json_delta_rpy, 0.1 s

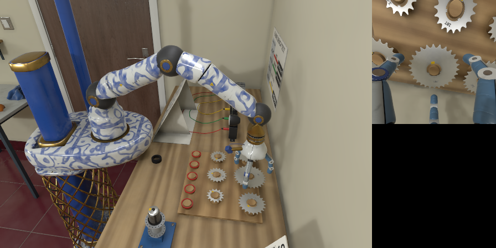R 620 -177 897, 0 0 -100, 44 90 0, 129, tips 0 -73 147, 62 36 147, -62 36 147. Base. Camera 403 -838 1553, -2 84 -55, 100 0 -3

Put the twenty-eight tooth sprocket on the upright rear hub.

{"arm": {"grip": 0.75, "thumb": {"thumb_x": 0.0, "thumb_y": 7.2, "thumb_z": 1.1}, "index": {"index_x": -9.6, "index_y": -5.8, "index_z": 1.0}, "middle": {"middle_x": 10.0, "middle_y": -5.8, "middle_z": 1.1}}}
